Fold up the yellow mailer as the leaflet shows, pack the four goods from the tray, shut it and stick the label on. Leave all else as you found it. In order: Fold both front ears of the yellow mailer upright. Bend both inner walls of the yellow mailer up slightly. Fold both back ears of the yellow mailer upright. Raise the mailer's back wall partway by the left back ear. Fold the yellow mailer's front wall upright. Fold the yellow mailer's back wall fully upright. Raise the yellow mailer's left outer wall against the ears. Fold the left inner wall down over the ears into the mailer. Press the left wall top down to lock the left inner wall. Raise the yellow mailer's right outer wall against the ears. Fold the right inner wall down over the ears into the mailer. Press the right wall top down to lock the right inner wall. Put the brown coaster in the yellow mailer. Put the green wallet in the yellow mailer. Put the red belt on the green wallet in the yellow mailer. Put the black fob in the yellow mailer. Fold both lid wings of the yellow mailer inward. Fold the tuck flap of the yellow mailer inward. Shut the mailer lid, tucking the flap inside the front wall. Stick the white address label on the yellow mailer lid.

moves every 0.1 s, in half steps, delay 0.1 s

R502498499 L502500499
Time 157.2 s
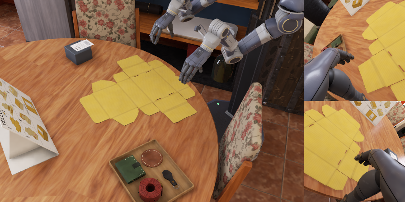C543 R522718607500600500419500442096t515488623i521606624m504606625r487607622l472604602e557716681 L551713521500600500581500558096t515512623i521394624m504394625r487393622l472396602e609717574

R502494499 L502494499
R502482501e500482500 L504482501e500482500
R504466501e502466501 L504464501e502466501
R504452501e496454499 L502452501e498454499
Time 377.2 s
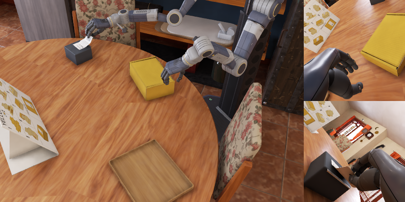C543 R415733634431570482445434449000t515544623i521556625m504555625r488552622l473554610e539710652 L530718519501600509599500489032t515476624i521430625m504430625r487429622l472427609e605714543

R521440506512500489500 L466504509505530504500
R535422502517500484500 L450506515509544505500
R552424484517502484500 L439506516511550505500
R570442460512504487500t500509496i499494498m500496498 L439506516509550505500
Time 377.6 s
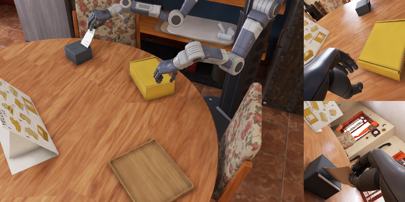C543 R421719635438578490440444443000t515543623i521555624m504554625r488551622l473553610e541711652 L521720521501599514593504464032t515476624i521430625m504430625r487429622l472427609e600709540

R583458436509504490500t500511496 L453504512507538504500
R591466422508504494500t501513496i499493498m500495498 L468504510505526504500
R595472417507504496500 L486502506503514503500
R595474417507504496500t501512495i500492497
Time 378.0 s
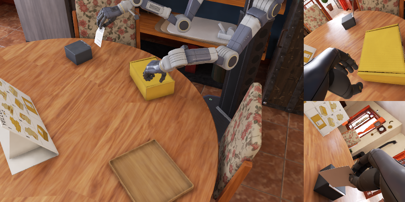C543 R438711621442582497435452441000t515544623i520556625m504554625r488551622l473553610e550715646 L511721524504598519581508441032t515476624i521430625m504430625r487429622l472427609e590698535

R595476417507504496500t501512495i500491497m501494498r500499500l500499500e548510470
R595478417507504498500m501494497
R595488417503504503500
R594500419502504509500
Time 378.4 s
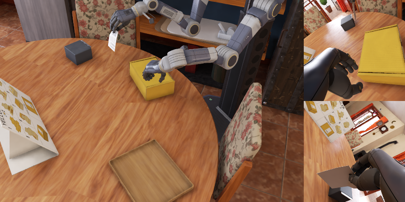C543 R459706603444583503432456441000t515544623i521555625m504554625r488551622l473553610e562719641 L511721524503598519580509441032t515476624i521430625m504430625r487429622l472427609e590697535

R596510419500504515500
R595514421497504518500
R596518419496504520500
R596520419496504520500
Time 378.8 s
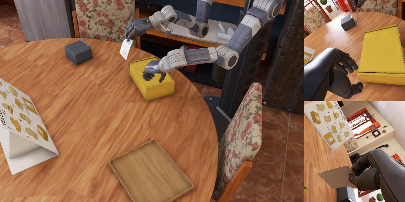C543 R479708585435576504436448444000t515544623i521555625m504554625r488550622l473552610e575723644 L511721524503598519580509441032t515476624i521430625m504430625r487429622l472427609e590697535

R593518423496504520500
R585518429497504518500
R568512445496504513500
R546508463497502510500
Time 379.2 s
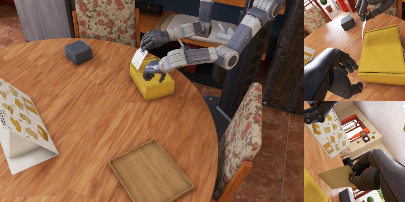C543 R498712568425566505443438446000t515544623i521555625m504554625r488550622l473552610e581724647 L511721524503598519580509441032t515476624i521430625m504430625r487429622l472427609e590697535

R524504482498500506500
Rt499508497i499493497m500495498
Rt499507498i500494498m500496498
R499498504
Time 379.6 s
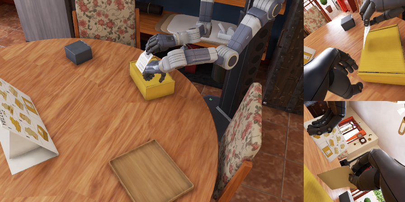C543 R502713564422563504445436447000t515544624i521555625m504554625r488550622l473552610e582724646 L511721524503598519580509441032t515476624i521430625m504430625r487429622l472427609e590697535

Rt499508497
hold
hold
R499498504
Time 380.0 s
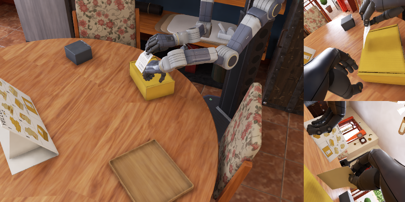C543 R502713564423563504445436447000t515543624i522555625m504554625r488550622l473552610e582724646 L511721524503598519580509441032t515476624i521430625m504430625r487429622l472427609e590697535

hold
R499500502
hold
hold
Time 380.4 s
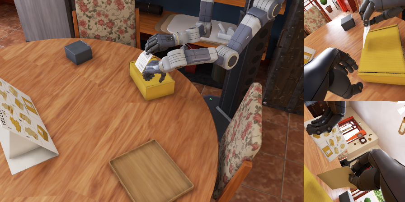C543 R502713564423563504445436447000t515543624i522555625m504554625r488550622l473552610e582724646 L511721524503598519580509441032t515476624i521430625m504430625r487429622l472427609e590697535

R501502502494506498500
R501508504489510495500
R503518505487512494500
R507526506489512495500
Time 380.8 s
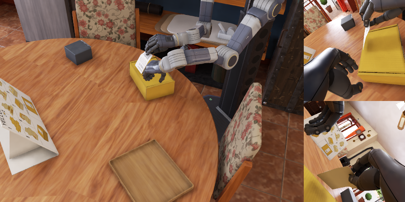C543 R502714564424565505441435453000t515543624i522555625m504554625r488550622l473552610e582724645 L511721524503598519580509441032t515476624i521430625m504430625r487429622l472427609e590697535

R516528509493508496500
R522528510 L501498504
R525528513 L496500513498502501500
R525528513t500508497 L490504526496504501500
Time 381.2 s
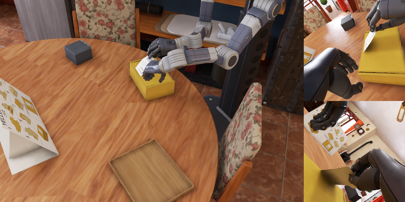C543 R505721566426567506437434459000t515543624i522555625m504554625r488550622l473552610e582724647 L511721524503598519580509441032t515476624i521430625m504430625r487429622l472427609e590697535

R523532513 L483510545491508502500
R522534510 L476512562487512502500
R518534509 L473516573484514504500
R514532510 L470516577484514506500
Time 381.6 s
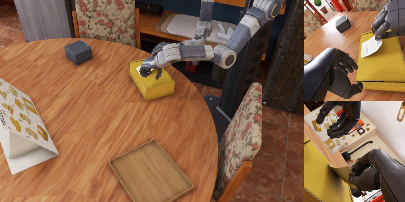C543 R510728568426567505437434459000t515543624i522555625m504554625r488550622l473552610e584726652 L506723534503599511576505435032t515476624i521430625m504430625r487429622l472427609e588699539

R510524507 L470518577486514504500
R507514504 L472520577489514503500
R506506502 L475524574491512502500
R504502501 L478526571495512503500
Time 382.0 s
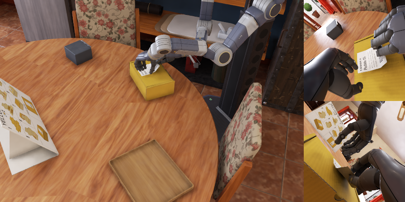C543 R512733569426567506437434459000t515543624i522555625m504554625r488550622l473552610e584726654 L500728550501600501568500427032t515476624i521430625m504430625r487429622l472427609e585700545

L482526562499510502500
L488528549500508500500
L494526529500506500500
L496524513
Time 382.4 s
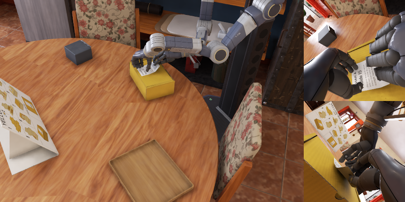C543 R512733569426567506437434459000t515543624i522555625m504554625r488550622l473552610e584726654 L496734562501600499563499422032t515476624i521430625m504430625r487429622l472427609e583701551

L500518506
L502510501
L504510499500500500500t500500501
Li500498501m500499501
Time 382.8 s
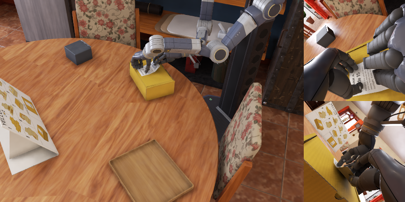C543 R512733569426567506437434459000t515543624i522555625m504554625r488550622l473552610e584726654 L495737563500600500562500422031t515477624i521431625m504430625r487429622l472427609e583701552

Li500497501
Lm499498501
Rt500506498i499496498m500497499 Lt501501500
Rt500502499i500499499m500499499
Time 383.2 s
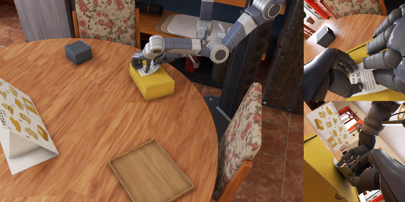C543 R512733569426567506437434459000t515543624i522555625m504554625r488550622l473552610e584726654 L495737563499600500562500422031t515476625i521430625m504430625r487429622l472427609e583701552

Rt500499500i500501500m500501500r500501500l500501500 Li501498500
Rt500498500i500502500m500502500r500503500l500503500
Rt500497500i500503500m500504500r500504500l500504500
Rt500495500i500505500m500505500r500505500l500505500 Lm500498501
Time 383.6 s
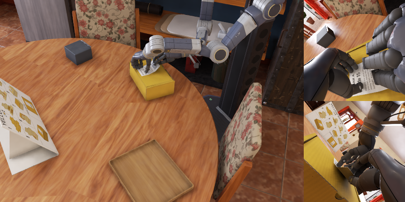C543 R512733569426567506437434459000t515541624i521557625m504555625r488552622l473554610e584726654 L495737563499600500562500422032t515477624i521429625m504430625r487429622l472427609e583701552

Rt500484500i500512500m500512500r500516500l499514500
Rt500473500i500519501m500519501r500518500l498519500 Lm500497501
Rt500473499i500514501m500514501l500517500 Lt501501500i499499500
Rt498477498i500507500m500509500r500510500l501510499 Lm500497501
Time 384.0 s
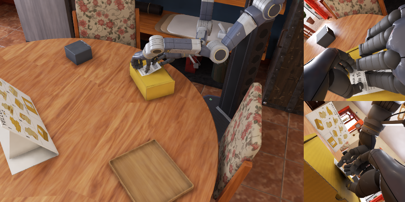C543 R512733569426567506437434459032t517524624i521572626m504571625r488569622l472571610e584726654 L495737563500600500562500422032t516477624i522429625m504430625r487429622l472427609e583701552

Rt497484498r500506500l501505499
L502510499t498501500
Rt499493499
Rt500498500
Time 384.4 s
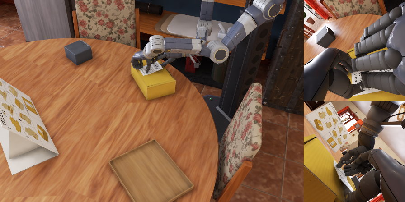C543 R512732569426567505437434459050t514510622i521575625m504576625r488576622l473578609e584726654 L495737564499600500562501422033t517477624i521429625m504430625r487429622l472427609e583701552

Rt500500501 Lt498500500m500498501
Rt500502501 Lt499495499i500502500m500501500
Rt501503501 Lt499490498i500504499m500502500
Rt501502501
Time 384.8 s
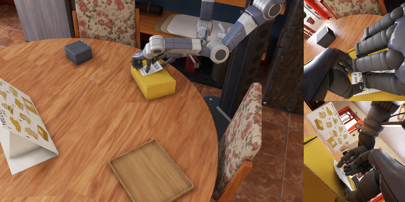C543 R512732569426567506437434459048t514512623i521575625m504576625r488576622l473578609e584726654 L495737564499600500562501422031t516476624i521429625m504430625r487429622l472427609e583701552

Rt501502501 Lt500494499
Rt501502501 Lt499507502i500499501m500498501
Rt501502501 Li500498501m500497501
R505500504t501502501 Lt499508501
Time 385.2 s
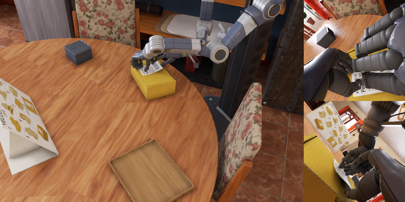C543 R512733569426567506437434459045t514515624i521575625m504576625r488576622l473578609e584726654 L495737564499600500562501422024t515470623i521431625m504432624r487429622l472427609e583701552

R511498505t501502501 Lt499508501i500498501m500497501
R519498507 Lt499508501i500498501
R524498511t500501500 Lt500507501m500497501
R527496514
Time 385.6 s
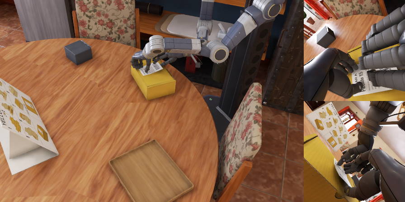C543 R515733570426567505437434459043t515517625i521575625m504576625r488576622l473578609e584726655 L495737564499600500562501422031t515476624i521430625m504430625r487429622l472427609e583701552

R528496518r500499500
R521496535t500501500 Lm499498501
R512494553l500499500 Li500498500
R499490575t500506499i499498500m500499500r500499500
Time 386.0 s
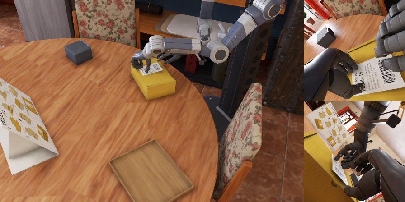C543 R520732576426567505437434459042t515518625i521575625m504576625r488576622l473578609e585727661 L495737564499600501562501422033t515478624i521430626m504429625r487429622l472427609e583701552

R491488591t500502500m500498500r500499500l500498500 L505510497
R482484599499500498500t500505499i500498500m500499500r500499500 L512510501i500498500
R478480598500500494500t500499500m500498500r500498500l500498500 L521508506t500502501
R471474596499502489500t500503500i500498500m500499500e513482572 L534508512m501499501
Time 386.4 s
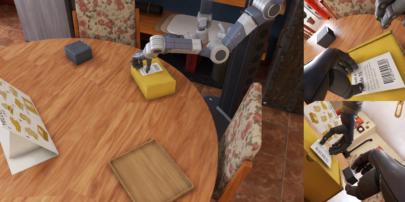C543 R517729596427568505436435459036t515522624i521573625m504574625r488575622l473576609e587726678 L496737564499600500562501422035t514479624i521428625m503429625r487429622l472427609e583701552

R463468591499504483500t500499500m500498500r500498500l500498500e515484556 L546508515
R458464588497504480500t500504500i500498500m500499500e521486537 L549510518t503500500i500501500m501500501
R456464587498504479500t499500500m500498500r500498500 L548510520i500502500
R459466584500504479500t500503500i500499500m500499500r500499500 L549508518t503499500
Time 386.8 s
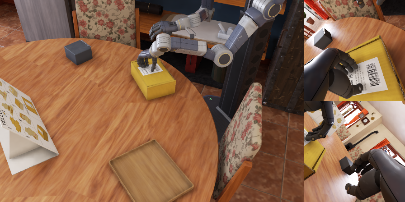C543 R509722616437578505427443462033t515524624i521571625m504573625r488573622l473574609e591722692 L504737567499600500562500422035t514479625i521428625m504429626r487429622l472427609e589708553

R463468577499504481500t500499500m500498500r500499500l499499500 L547508518t502499500m500500501
R471474556498502487500m500499500 L540508513t501499500
R483482537498502491500 L531508509
R493492519 L517506505t500499500
